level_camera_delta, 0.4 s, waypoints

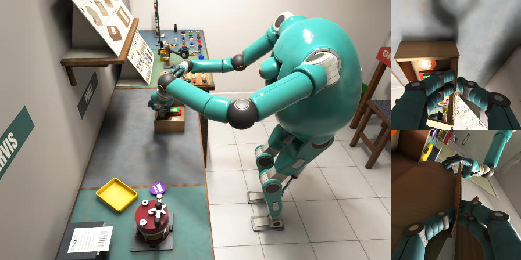R -123 654 1197, -32 -19 -93, 61 -79 -5, 0, tips 0 -7 145, 12 10 147, -12 4 147. L -156 680 972, -26 82 50, -97 -23 -11, 0, tips 0 7 144, 12 -7 147, -12 -7 146. Base. Camera 838, 0 63 77, 100 0 0

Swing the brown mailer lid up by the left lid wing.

R504488498499501450500t500521488i500478489m500486493 L501499502500500500500t500480488i500517492m500519491 B500500500
